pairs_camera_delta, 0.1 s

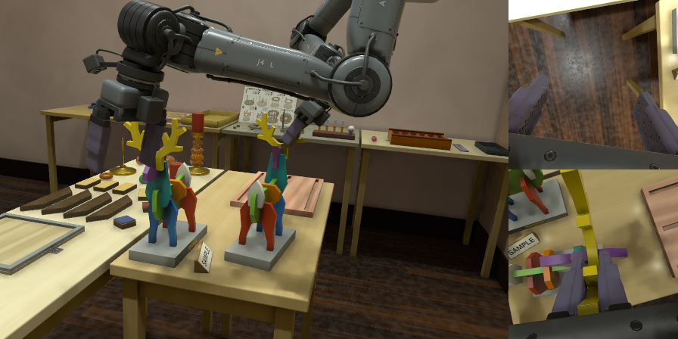R 90 -82 1092, -57 72 41, 36 -23 90, 15. L -210 -15 669, -28 92 29, 53 -10 84, 94. Base. Camera 452, 6 -97 -25

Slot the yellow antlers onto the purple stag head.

R: position x=+0 y=+0 z=+0 rotation rx=+0.0 ry=+0.0 rz=-0.1 grip=+21 | L: position x=+0 y=+0 z=+0 | base forward=+0 left=+0 turn_left=+0.0
